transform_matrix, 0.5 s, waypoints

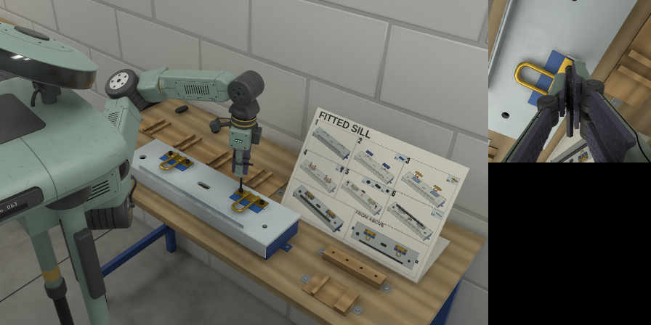R 588 -54 141, -4 5 -100, 82 58 -1, 5. Base. Camera -156 -898 976, 54 60 -59, 75 -67 1
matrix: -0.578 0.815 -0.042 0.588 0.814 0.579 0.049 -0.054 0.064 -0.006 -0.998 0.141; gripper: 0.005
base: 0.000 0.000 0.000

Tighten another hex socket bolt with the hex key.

matrix: -0.731 0.681 -0.046 0.587 0.680 0.732 0.042 -0.054 0.062 -0.001 -0.998 0.152; gripper: 0.000
